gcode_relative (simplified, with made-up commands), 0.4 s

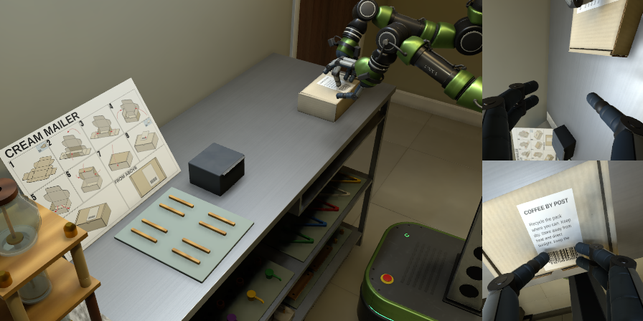R 471 -23 94, 0 -1 -100, -28 -96 1, 37, tips 0 -28 146, 12 26 146, -12 26 147. L 435 172 182, 85 -5 -53, -53 3 -85, 69, tips 0 44 146, 12 -43 146, -12 -42 146. Base. Camera -14 1488 891, 41 -69 -59, -86 -51 0

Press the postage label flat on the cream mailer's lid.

T1 G91 G1 X18.4 Y0.2 Z-5.5 A0.4 B0.0 C0.0 S37.7
T2 G91 G1 X-0.7 Y-0.1 Z0.3 A0.0 B0.0 C0.0 S70.0
